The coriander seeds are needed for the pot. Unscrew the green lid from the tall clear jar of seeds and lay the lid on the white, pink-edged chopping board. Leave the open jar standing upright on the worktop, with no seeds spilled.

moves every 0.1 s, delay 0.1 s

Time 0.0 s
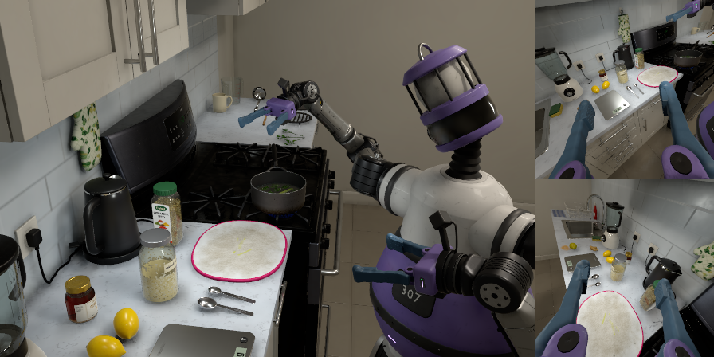C525 R494614585431527433431503573100e586657639 L546624437428522566566492574100e627679382

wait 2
R499499499
R498498497
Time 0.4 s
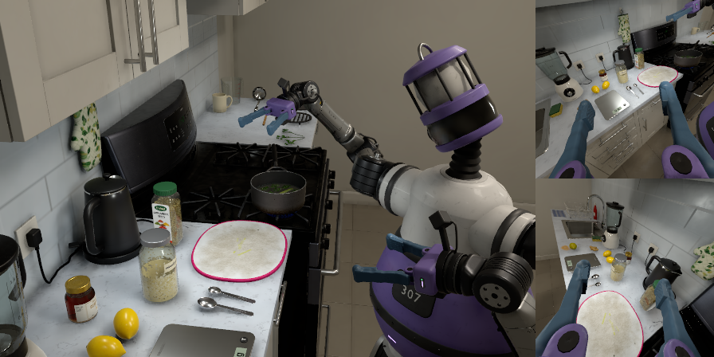C525 R494614585431527433431504573100e586657639 L546624437428522566566492574100e627679382

R497497495499500501500e502493501
R497496494e503488501
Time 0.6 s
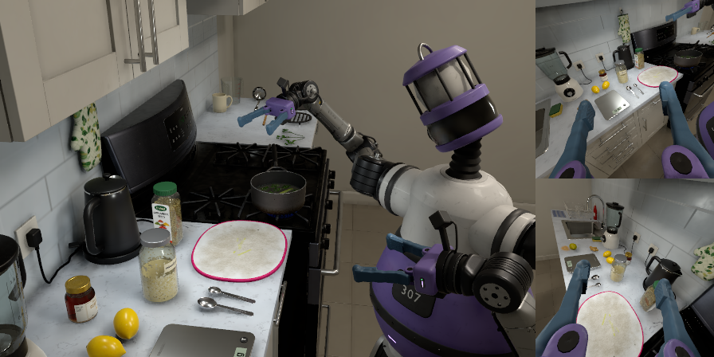C525 R493614584431526433431504573100e586656639 L546624437428522566566492574100e627679382

R496495492498500501500e502487501
R494494490e502485502
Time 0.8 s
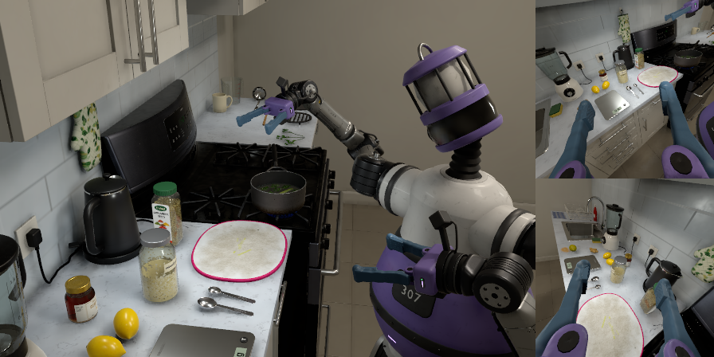C525 R493613583430525433431504573100e587653640 L546624437428522566566492575100e627679382

R492493489498500501500e501482502
R491492487497500501500e501481502
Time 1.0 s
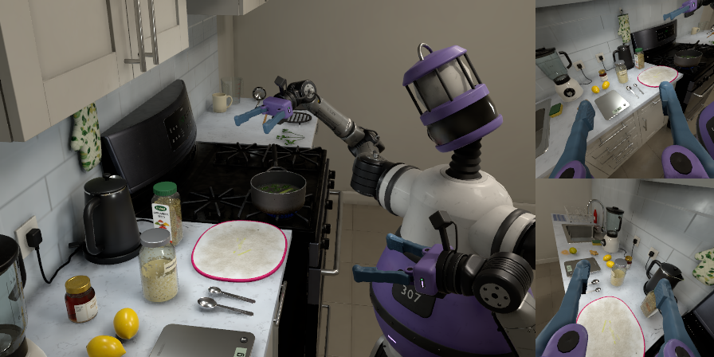C525 R491611580430524432431504572100e587650640 L546625437428522566566492575100e627679382

R490492485496500501500e500477501
R489493484496500501500e500476501
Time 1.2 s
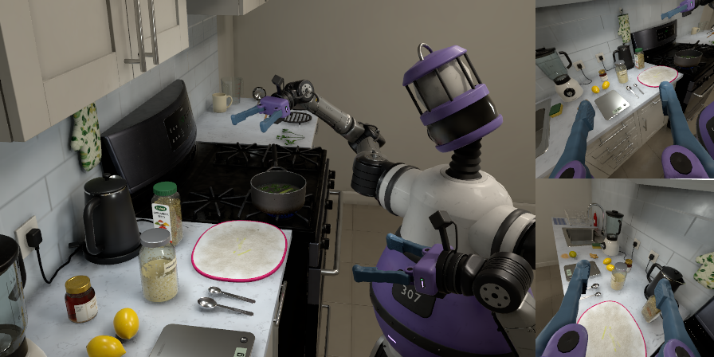C525 R489609577430522432431506572100e587646640 L546624437428522566566492575100e627679382

R488493483496500501500e498475500
R486494482496501501500e498471499
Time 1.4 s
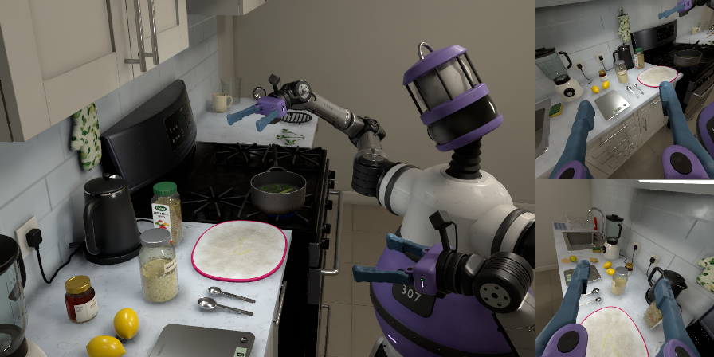C525 R486608574430519431431507572100e587640641 L546624437428522566566492575100e627679382

R484496481495501500500e496469498
R483497480494502500500e493468496
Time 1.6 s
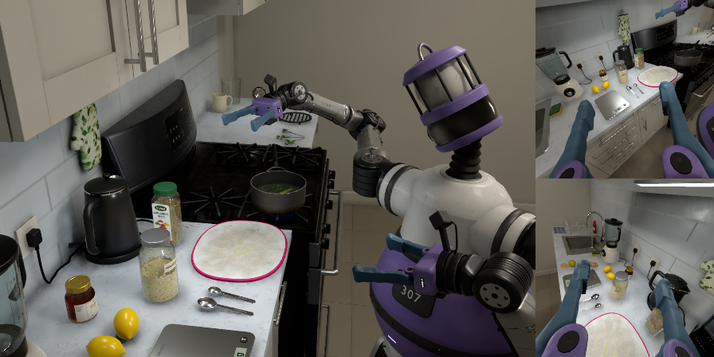C525 R482607570430517431432509572100e586633640 L546625437428522566566492575100e627679382

R481499480494503500500e491468495
R480502481494503499500e489468494
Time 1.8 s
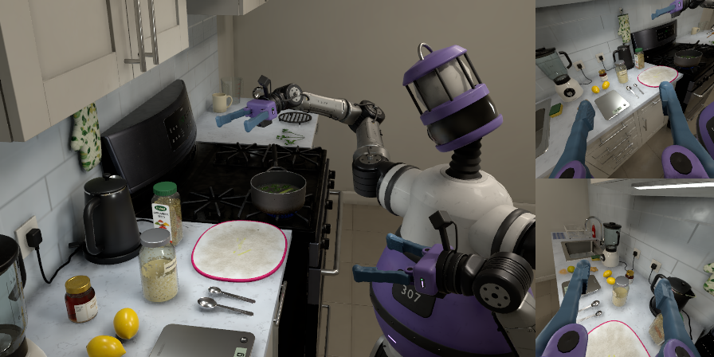C525 R478606565428514432433513573100e585626640 L546624437428522566566492575100e627679382

R479505482494504499500e487468492
R478507483494505499500e485468491
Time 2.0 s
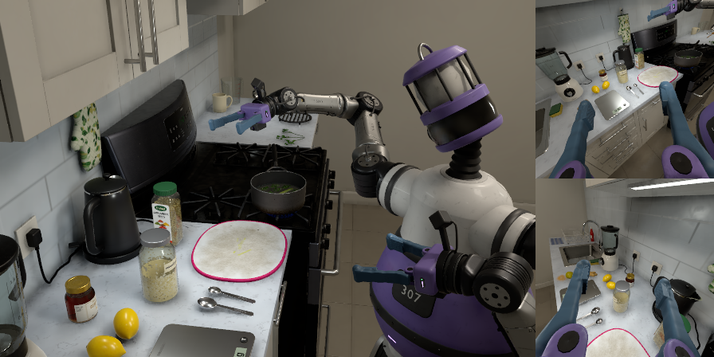C525 R473607561427512433435517574100e582618638 L546624437428522566566492575100e627679382

R477511484495506498500
R476515486495507498500
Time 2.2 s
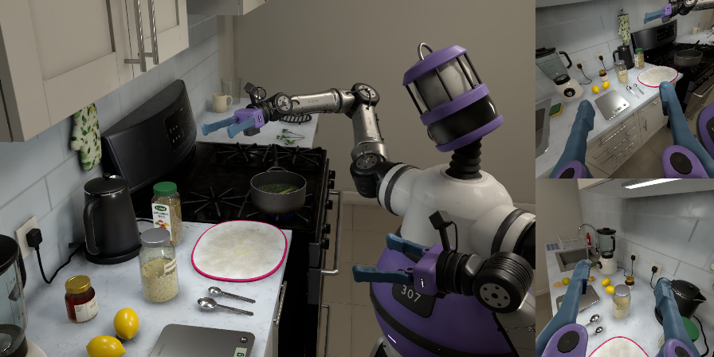C525 R468609557424510435438521576100e579611636 L546624437428522566566492575100e627679382

R476519488495509498500
R477522491495510498500
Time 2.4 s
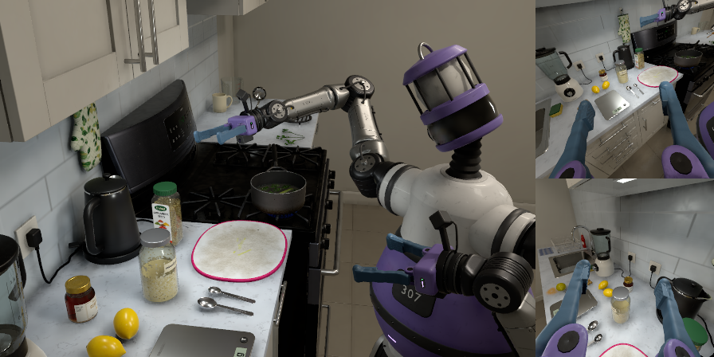C525 R463612554421509440443525578100e574604634 L546624437428522566566492575100e627679382

R478525494496510497500e475478484
R479528498497511497500
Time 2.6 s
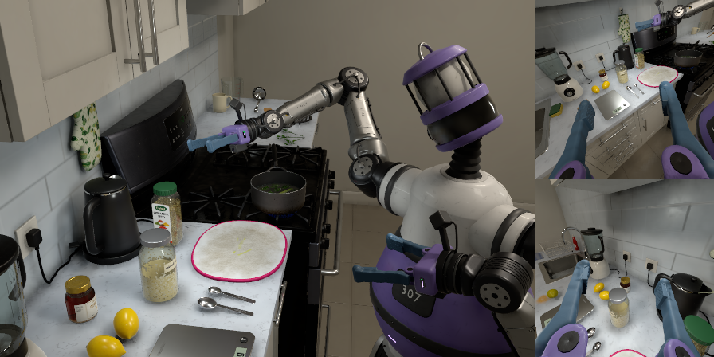C525 R457618553416508446450529582100e568597630 L546624437428522566566492575100e627679382

R480532501498512497500
R483534503499513497500
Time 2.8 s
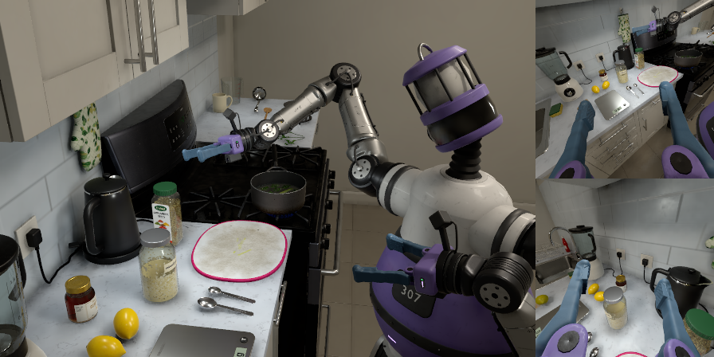C525 R453624553412509453458531585100e562593626 L546624437428522566566492575100e627679382

R485536507500513498500e470486479
R488537510502513498500e470488478
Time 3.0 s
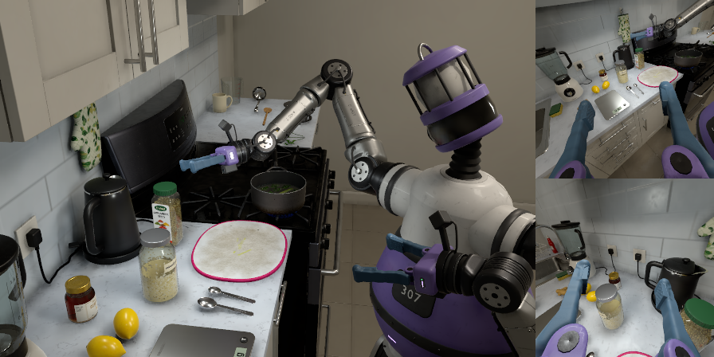C525 R449632554408511462467533589100e555590622 L546624437428522566566492575100e627679382

R491538513503514497500e470492479
R494537515503514497500e471496480
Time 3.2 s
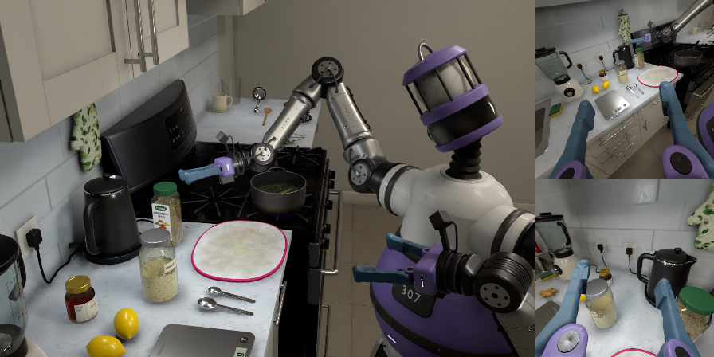C525 R446641556405513472477532592100e548587618 L546624437428522566566492575100e627679382

R498537517504514498500e471499480
R501535518505513498500e473501481
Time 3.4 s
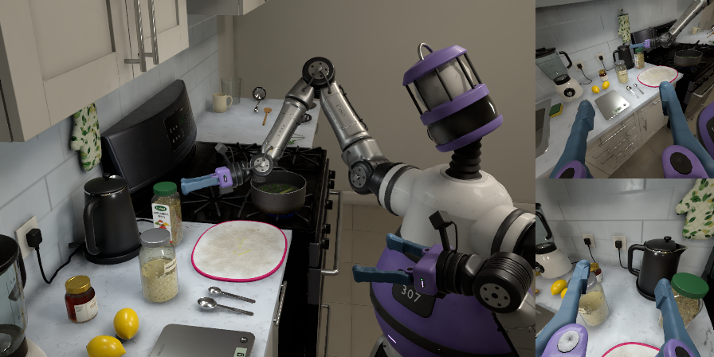C525 R445649560403516482488530595100e542586614 L546625437428522566566492575100e627679382

R503532519506512498500e475502482
R505530520507512499500e476504483
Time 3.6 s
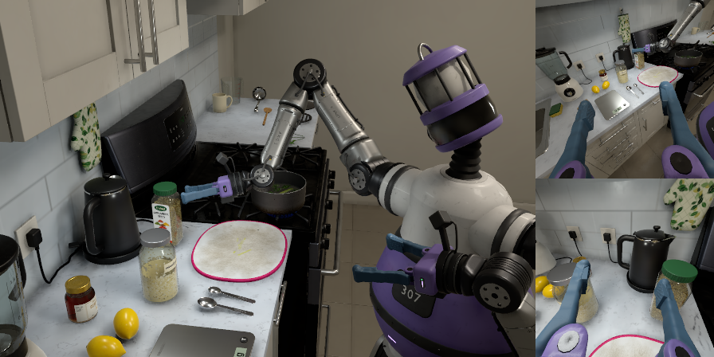C525 R446657564402518493497526597100e535587610 L546624437428522566566492575100e627679382

R507528519507511499500e477507484
R508525518507510499500e479507486
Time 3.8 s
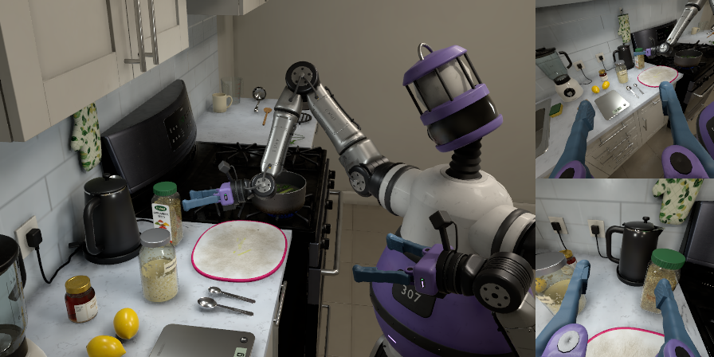C525 R448663569402519503507520598100e530587606 L546625437428522566566492575100e627679382

R509522518507510499500e481507487
R510519517507509499500e483508489
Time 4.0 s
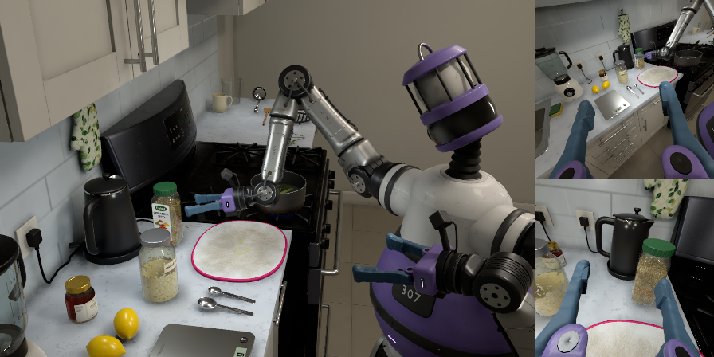C525 R450669572402519511514515598100e525589603 L546624437428522566566492575100e627679382

R510516516506507500500e486508491
R509514514506506500500e488507492
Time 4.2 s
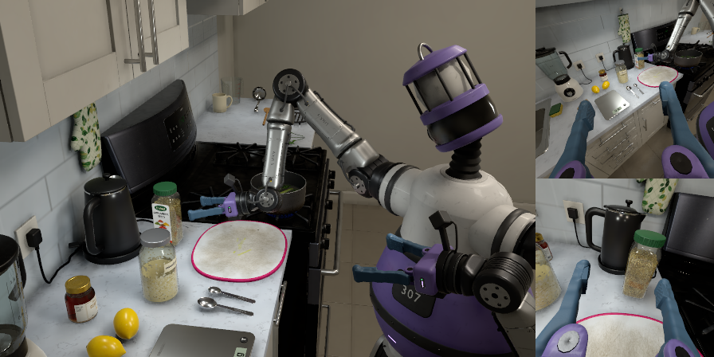C525 R452673576404519518520510597100e521591601 L546624437428522566566492575100e627679382

R508511512506506499500e490507493
R507508510505505500500e491505494
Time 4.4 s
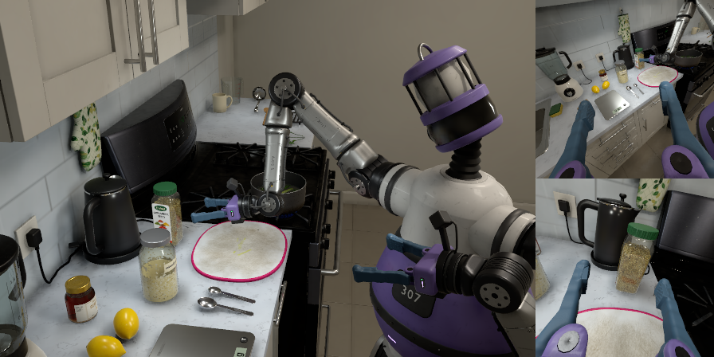C525 R454676579404518523525505597100e518593599 L546625437428522566566492575100e627679382

R506506508503504500500e493505495
R505505506502503500500
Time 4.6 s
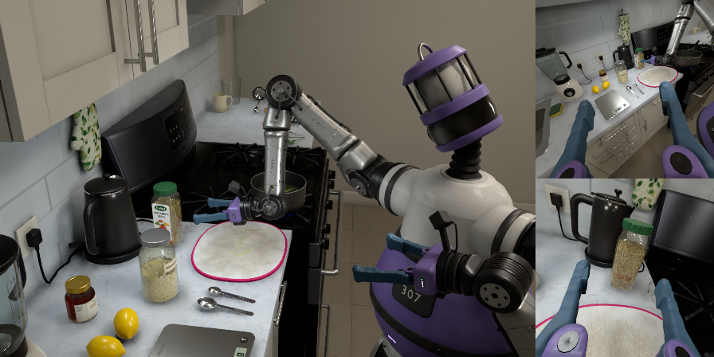C525 R456677581405518527528502596100e516594598 L546624437428522566566492575100e627679382

R503503503502501500500
hold
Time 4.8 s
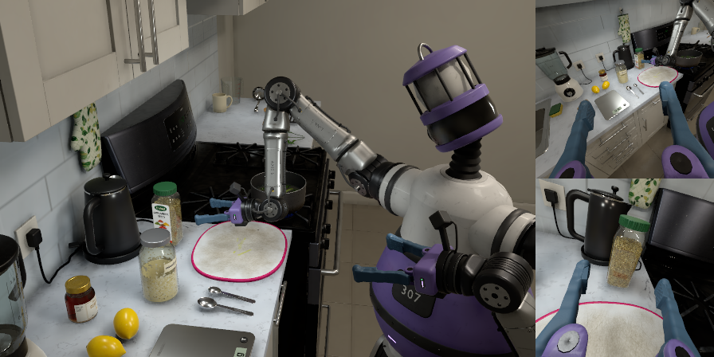C525 R457678582406517529530501595100e515595597 L546624437428522566566492575100e627679382

R500500500
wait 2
R492505502
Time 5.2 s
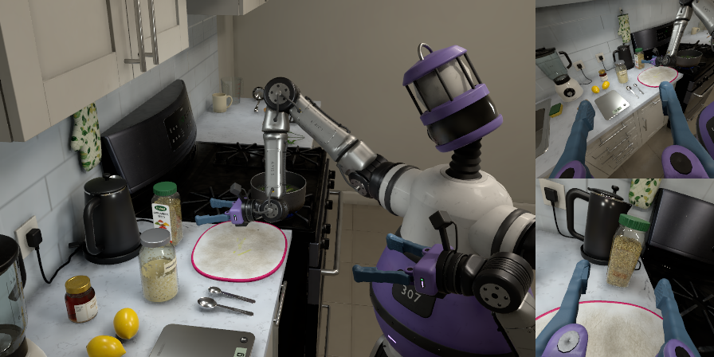C525 R457678582406517529529500596100e515595597 L546624437428522566566492574100e627679382

R483511505
R474516508
